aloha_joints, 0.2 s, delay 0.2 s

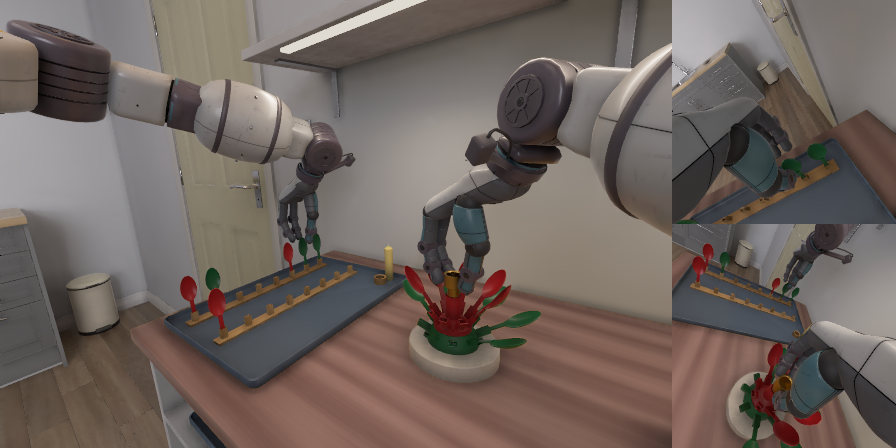R joints 98 28 -64 91 77 -68 -10, 786 44 130, 0 0 -100, 41 91 0, 23, tips 21 37 153, 34 80 154, 9 80 154. L joints 132 41 -123 68 75 -88 120, 878 497 108, 1 0 -100, 4 -100 0, 29, tips 22 -33 153, 33 -83 154, 9 -82 154. Torso joints 413. Base. Camera 348 -147 323, 70 68 -23, 68 -73 -7
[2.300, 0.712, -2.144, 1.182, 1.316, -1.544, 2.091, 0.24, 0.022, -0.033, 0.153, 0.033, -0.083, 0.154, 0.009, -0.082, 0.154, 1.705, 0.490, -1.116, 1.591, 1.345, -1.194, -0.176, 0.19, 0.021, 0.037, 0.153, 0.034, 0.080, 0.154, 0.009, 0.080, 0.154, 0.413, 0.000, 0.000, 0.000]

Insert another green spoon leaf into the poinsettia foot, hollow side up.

[2.258, 0.702, -2.131, 1.150, 1.313, -1.520, 2.087, 0.15, 0.022, -0.037, 0.153, 0.033, -0.076, 0.154, 0.009, -0.074, 0.154, 1.704, 0.490, -1.116, 1.592, 1.345, -1.194, -0.176, 0.03, 0.023, 0.056, 0.147, 0.032, 0.071, 0.152, 0.009, 0.070, 0.152, 0.413, 0.000, 0.000, 0.000]
